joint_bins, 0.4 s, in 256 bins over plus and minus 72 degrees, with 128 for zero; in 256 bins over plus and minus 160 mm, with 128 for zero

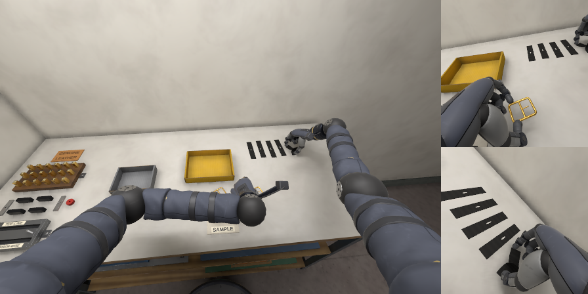R joints 56 20 -1 28 45 -65 -52, 706 -347 15, -4 10 -99, 88 48 1, 29, tips 16 18 125, 16 80 127, 6 44 69, -10 40 61, -21 40 55. L joints 52 5 -91 103 8 -93 125, 443 -120 44, 17 -39 -91, -92 -40 0, 20, tips 17 -22 107, 17 -70 108, 6 -44 67, -10 -42 59, -21 -40 54. Torso joints 768. Base. Head 0 46. Camera 129 1 621, 69 0 -72, 0 -100 0

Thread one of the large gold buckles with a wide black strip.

125 129 128 139 127 123 134 48 128 131 127 128 124 126 128 128 125 128 129 126 127 128 126 128 128 128 129 128 128 128 44 128 128 128 128 128 128 128 128 128 128 128 128 128 128 128 128 128 128 128 128 128
